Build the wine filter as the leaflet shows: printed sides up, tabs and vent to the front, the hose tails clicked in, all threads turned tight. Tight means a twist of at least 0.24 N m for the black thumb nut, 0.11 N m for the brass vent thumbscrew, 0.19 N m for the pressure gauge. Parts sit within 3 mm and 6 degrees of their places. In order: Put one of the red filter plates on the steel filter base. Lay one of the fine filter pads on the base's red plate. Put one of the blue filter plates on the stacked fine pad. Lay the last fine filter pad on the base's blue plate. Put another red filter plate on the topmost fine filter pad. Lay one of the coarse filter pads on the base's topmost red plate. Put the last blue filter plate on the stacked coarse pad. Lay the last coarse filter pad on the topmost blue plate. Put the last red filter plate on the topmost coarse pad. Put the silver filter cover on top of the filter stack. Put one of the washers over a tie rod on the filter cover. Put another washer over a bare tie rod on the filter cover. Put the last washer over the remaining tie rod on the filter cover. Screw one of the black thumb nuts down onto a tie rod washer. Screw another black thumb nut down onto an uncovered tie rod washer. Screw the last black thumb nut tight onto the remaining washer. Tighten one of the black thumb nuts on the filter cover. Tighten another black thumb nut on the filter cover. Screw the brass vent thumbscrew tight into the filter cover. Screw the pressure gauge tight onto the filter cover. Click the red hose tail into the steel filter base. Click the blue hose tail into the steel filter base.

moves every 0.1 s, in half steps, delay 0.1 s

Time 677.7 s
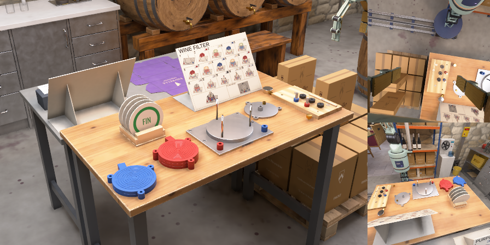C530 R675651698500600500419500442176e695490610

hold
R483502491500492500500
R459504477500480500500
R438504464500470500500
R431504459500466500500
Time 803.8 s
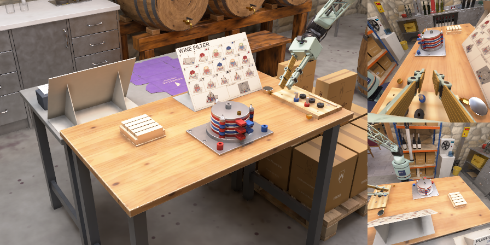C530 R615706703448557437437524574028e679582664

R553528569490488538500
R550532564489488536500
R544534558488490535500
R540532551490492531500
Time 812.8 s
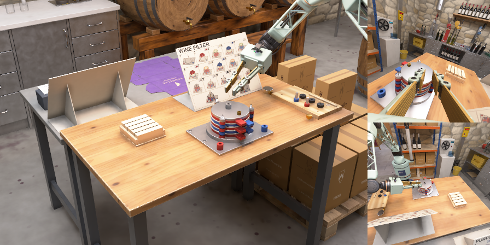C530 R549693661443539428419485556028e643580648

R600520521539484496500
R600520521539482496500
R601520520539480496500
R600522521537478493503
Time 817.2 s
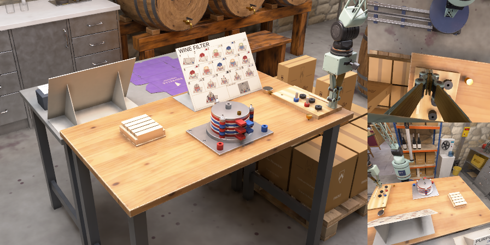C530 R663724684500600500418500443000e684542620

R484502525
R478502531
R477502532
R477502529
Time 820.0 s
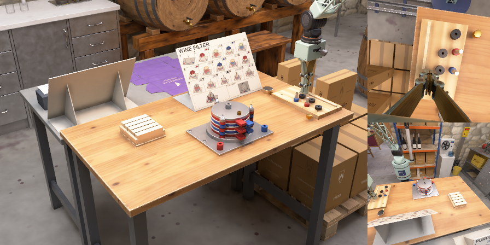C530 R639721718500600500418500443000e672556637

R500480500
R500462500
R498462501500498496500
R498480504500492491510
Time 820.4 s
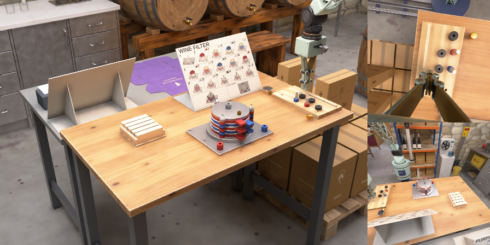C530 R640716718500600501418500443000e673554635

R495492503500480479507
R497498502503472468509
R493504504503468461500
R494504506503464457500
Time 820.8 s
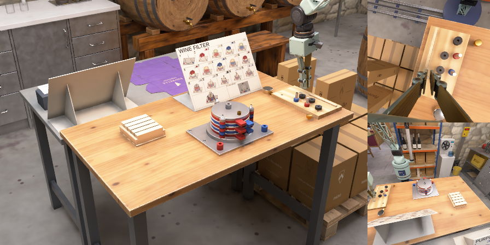C530 R639714718516599502429513430008e667556634

R492506507502464455503
R492504507500466456506
R494506506498466455500
R492506507494468453504
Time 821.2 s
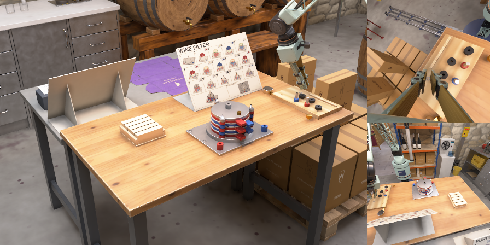C530 R638715720543590510457530415014e652563635

R491506505490470450500
R491506508490470450503
R492506507490470450500
R491506505488472451503
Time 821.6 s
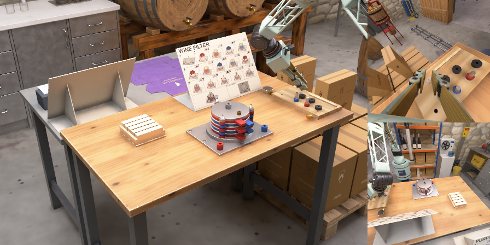C530 R636716721568572516489531406021e635575637

R491506505486476451500
R494504506483480450504
R492504507480482449500
R494504506480484449500
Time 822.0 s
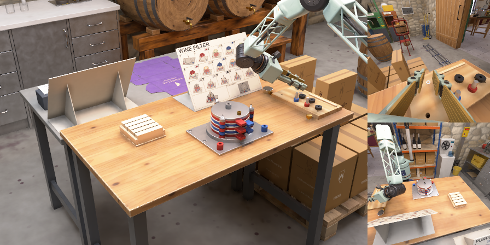C530 R634716722585548521514517403028e621591641

R493506504484486456500
R495506503489488465500
R498502501494492478500
R498502501500496491503
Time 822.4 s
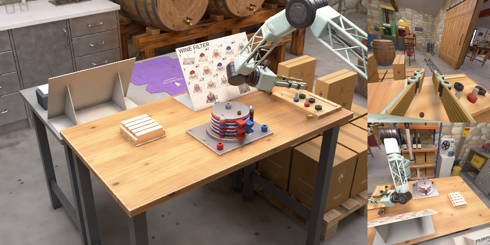C530 R633717723593525525526500403028e610609644

hold
hold
hold
hold
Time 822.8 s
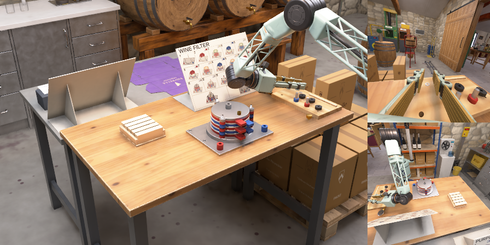C530 R633717723594524526527500404031e609610644

hold
R504518500500500500492
R506536499
R503536501
R500522500
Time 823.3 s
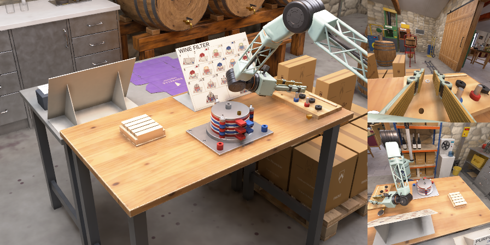C530 R634722723594524526526500404027e609612645

R500512500
hold
R500502500498500501490
hold
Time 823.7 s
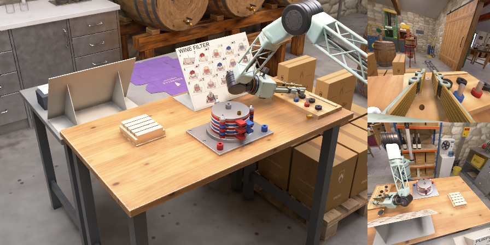C530 R634724723594524526526500404020e608614646

R500502500501500502496
hold
R500502500500500500496
hold
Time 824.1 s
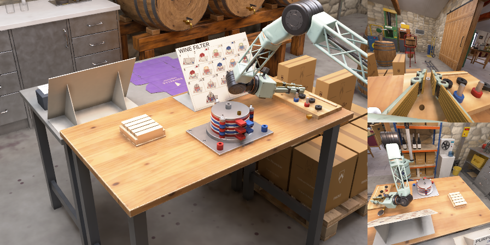C530 R634724723594524526526500404014e608614646

hold
R500502500498500501510
R500502500498500501505
hold
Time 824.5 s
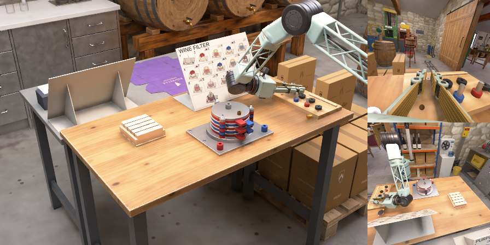C530 R634724723594524525526500404015e608615646

hold
R501502502501496502500
R500502500501488502500
R502504499500482500500
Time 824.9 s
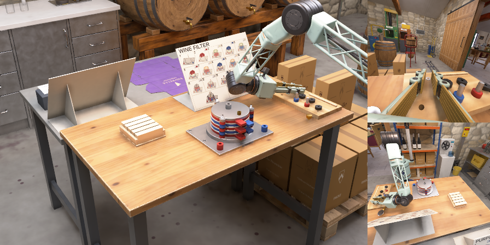C530 R634724723593524528528500404020e608614645

R501504497498478501500
R501502497498480501500
R503502498499484503500
R502502499499490503500
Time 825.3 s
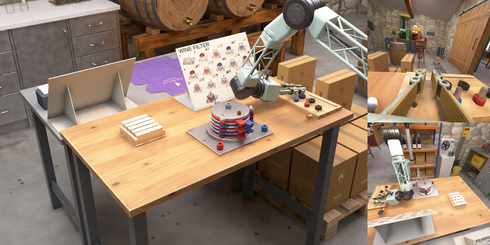C530 R634724723588523542543500410019e608607641

hold
hold
hold
R500504500500500500500
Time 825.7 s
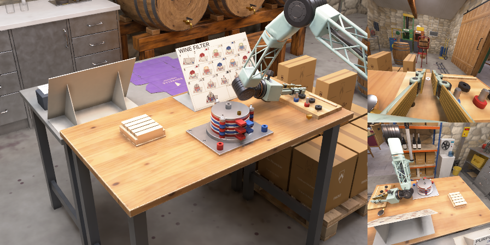C530 R634724722586524545546500411020e608605639

hold
R500504500500500500490
R501502502498500501490
R501502502498500501490
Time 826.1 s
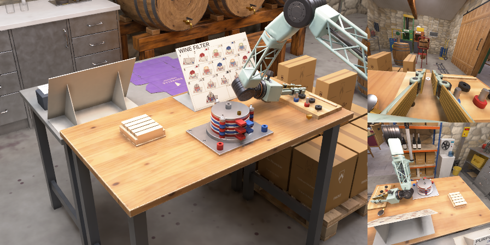C530 R634724722586523545546500411019e608605639

R500502500500500500495
hold
hold
R500502500499502503500
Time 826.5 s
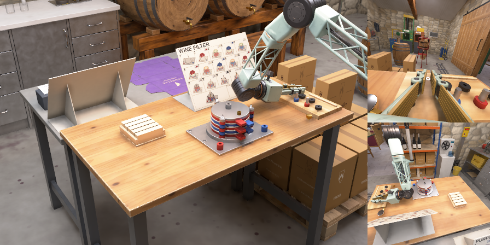C530 R634724723586523545546500411014e608606639

hold
hold
R500478500
R499454498
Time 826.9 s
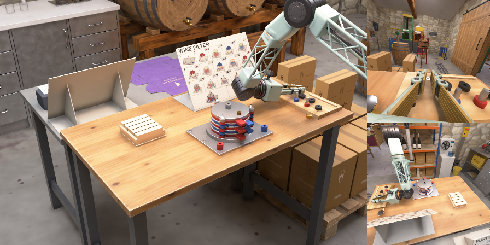C530 R634723723586524545546500411014e608604639

R490448487498498501500
R476458474
R454460452502496499500
R438458436502494499500
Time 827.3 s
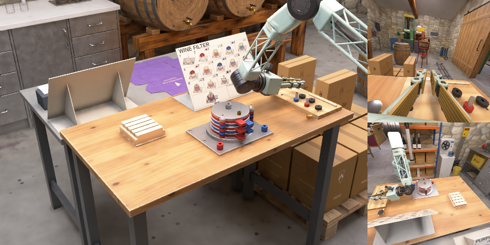C530 R629712717585525547548500412014e608595631

R431458427500494500500
R431460427500496500500
R431460427499496498500
R431462427499496498500
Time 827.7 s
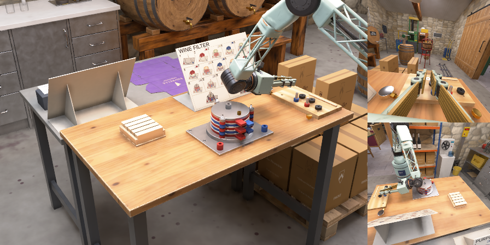C530 R615704703582525551553501415014e603589619

R430462425500496500500
R430464425500496500500
R430464425501496497500
R428468426501498497500
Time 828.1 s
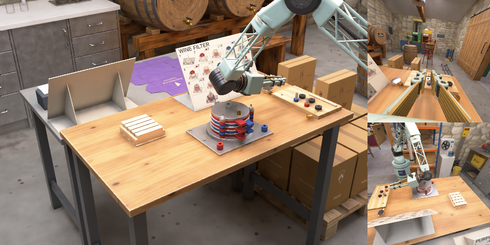C530 R599696686579525556558501418014e598583604

R427478424499496498500
R426486423500496500500
R425492421502496499500
R424498424499494498500
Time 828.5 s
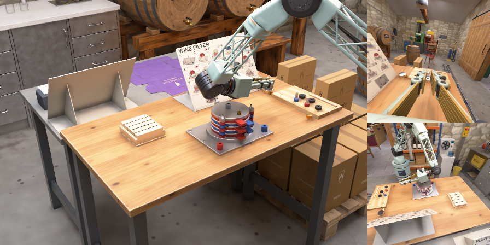C530 R583691669576525559561501421014e592582590

R425500421499494498500
R425502421502494499500
R425504421502494499500
R426502423500494500500
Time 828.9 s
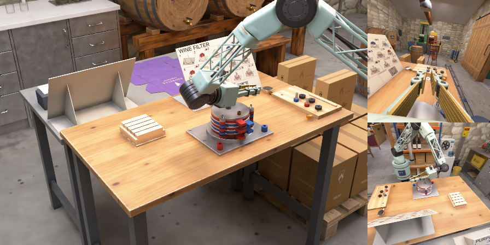C530 R566691651573524564565500424014e584585576

R425502421500494500500
R425502421500494500500
R426500423500492500500
R424502424500492500500
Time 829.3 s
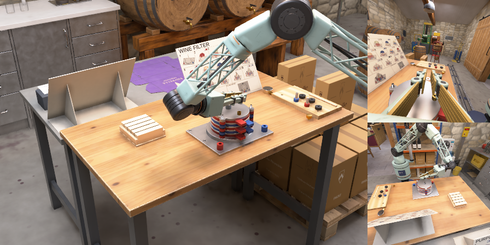C530 R549691633570525567569500428014e578590563

R426504423502492499500
R430508430502494499500
R453516451502496499500
R473526474
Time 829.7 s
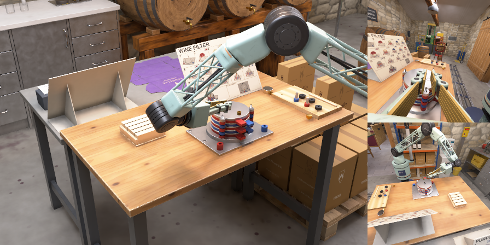C530 R533692617566525571573500431014e571598551

R490518490500498500500
hold
hold
hold
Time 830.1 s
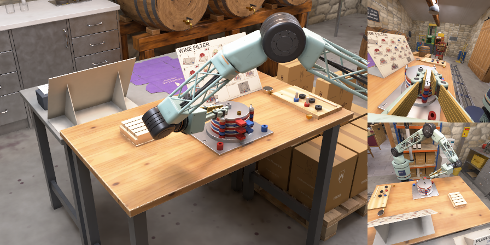C530 R531695615566524571574500432014e569602548

hold
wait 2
R500506500
R500510500
R498512501
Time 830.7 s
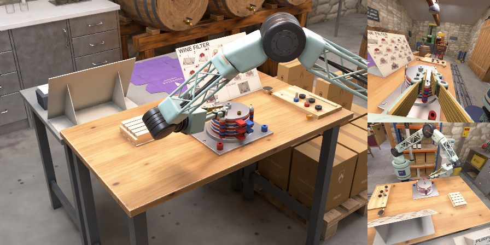C530 R531696615566525571574500432014e569602548

R500510500
R500508500
hold
hold
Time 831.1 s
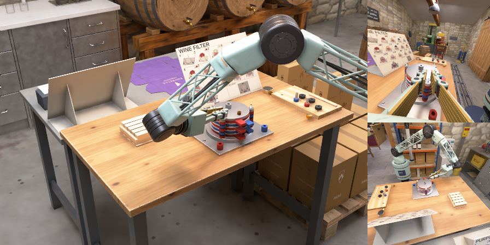C530 R531697615566524571574500432014e568603548

hold
R500510500
R500520500
R499516498
hold
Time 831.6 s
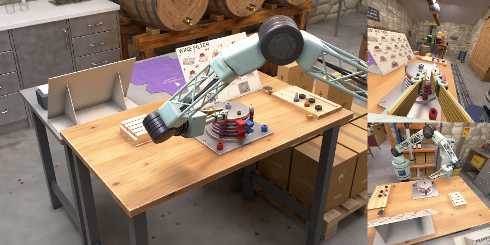C530 R531700615566524571574500432014e567605548

hold
R500500500500500500510
hold
hold
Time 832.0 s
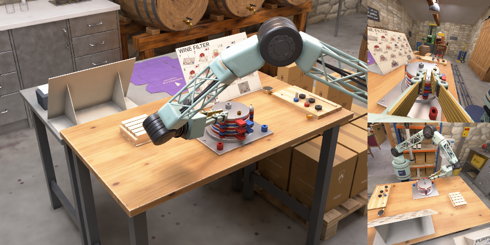C530 R531700615566524572574500432017e567605548

hold
hold
hold
R500472500
R503446501
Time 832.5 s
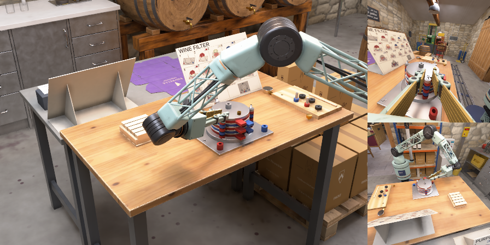C530 R531698615566524572574500432024e568604548

R509446504499502503500
R515464514502504508503
R534480531507510524503
R549488546510516538500
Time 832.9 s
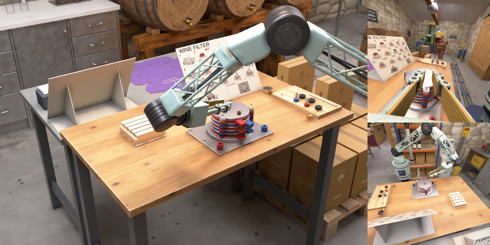C530 R534690617566527571572505431024e572597549

R561492555512520546500
R562494557512520549500
R562492557511520551500
R561494555509520552503
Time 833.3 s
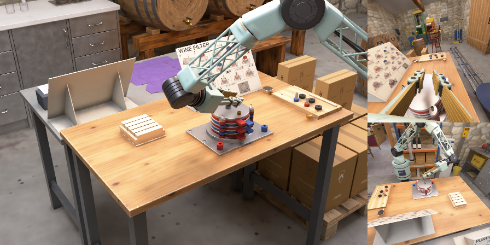C530 R548688630563542566555536424027e583581558

R560494553508520546500
R559494551505522541500
R552496546504522535500
R547498542502520529500
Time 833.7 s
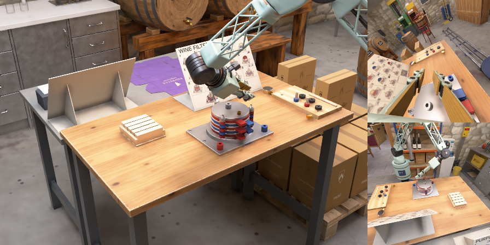C530 R561687641557557560527556422030e599565567

R544504541502522529500
R548508544503526533503
R556514549504528539500
R563516554506530543500
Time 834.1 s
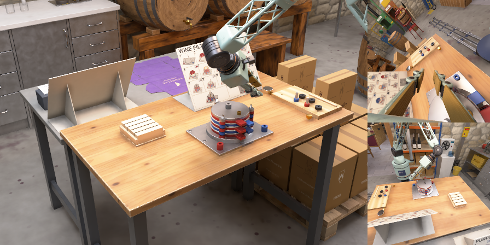C530 R572689651552568552498562421033e611557574

R565516557506534543500
R565516557503536542503
R566516559501538538500
R567516561498540536500
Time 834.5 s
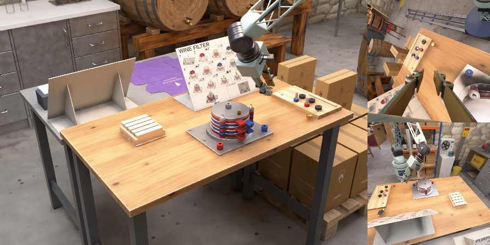C530 R586693664542580543459559431036e627548583

R566518559497542534500
R566516559498542533503
R566516559498542533500
R569518560498542533500
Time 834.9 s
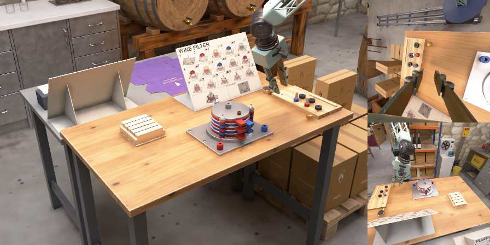C530 R601697677532590530425543450039e641544594

R566516559497544532500
R566516559494546526503
R566518559491546524500
R566518559490548522500
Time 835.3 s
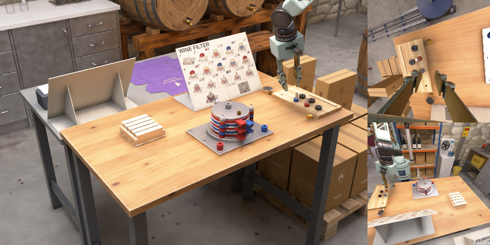C530 R616701690519597517405523479042e655542605

R566516559490548522500
R565520557490546522500
R559524551490542519500
R546530540491536517503
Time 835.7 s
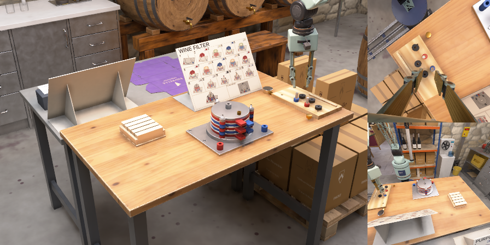C530 R631705703506600503401505514042e667545618

R528540525497522511500
R514546513
R502532503
hold
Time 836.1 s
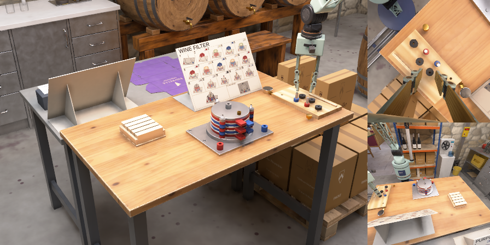C530 R636714708499600499404499528045e672550628

R501498497
hold
hold
R500500500
hold
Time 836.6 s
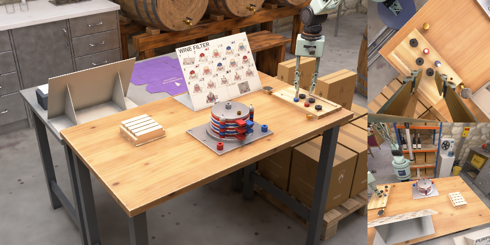C530 R636714708500600500404500527045e672550628

hold
R496508500500500500495
R491518500
R492528502
R498532501
R500528500
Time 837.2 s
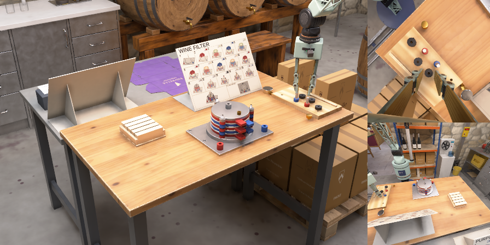C530 R635719708500600500404500527040e670553631

R500518500
R500508500
hold
R500500500
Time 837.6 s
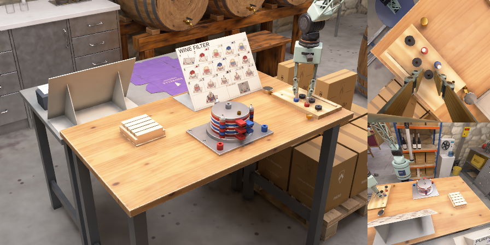C530 R635722708500600500404500527040e669554632

R500500500500498500479
hold
hold
hold
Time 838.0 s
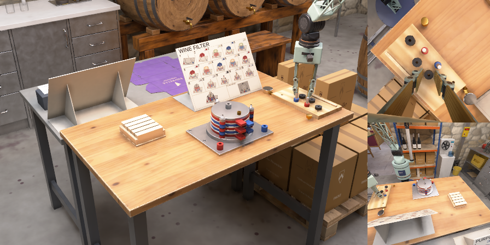C530 R635722708500600500404500527039e669554632

hold
hold
hold
hold
R500474500
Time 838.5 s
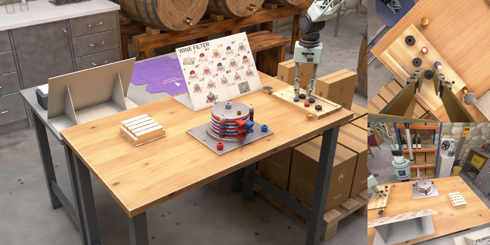C530 R635722708500600500404500527030e669554632

R500450500
R499438498
R497444499
R494454494499496498500
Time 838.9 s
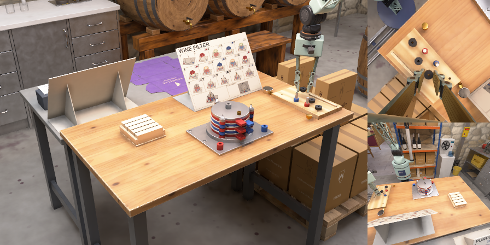C530 R635712708499600501404499527030e671550628

R486468487499486498500
R476480479499462498500
R471486470499440498500
R466490464498432501500
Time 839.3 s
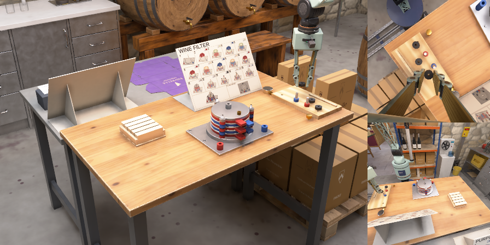C530 R631705705501600501400500506030e671546622

R459490461498430501500
R458490459498430501500
R457490458498430501500
R457490458498428501500
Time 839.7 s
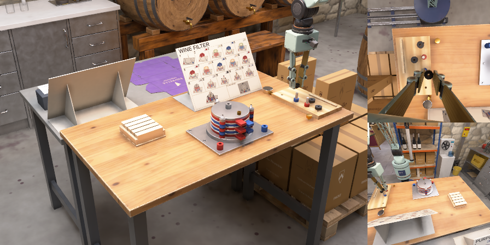C530 R622703696501600501412501453030e668544616

R457490458498428501500
R458490459498430501500
R461490460498430501500
R460490458498430501500
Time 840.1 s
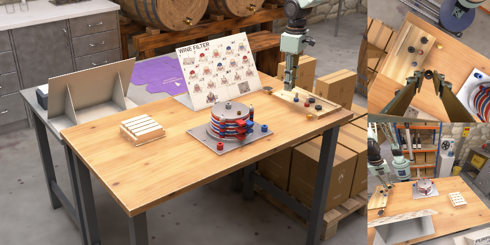C530 R613700687500600501451501413030e664542610

R460492458498430501500
R458490459497428499500
R458490459497428499500
R458490459498430501500
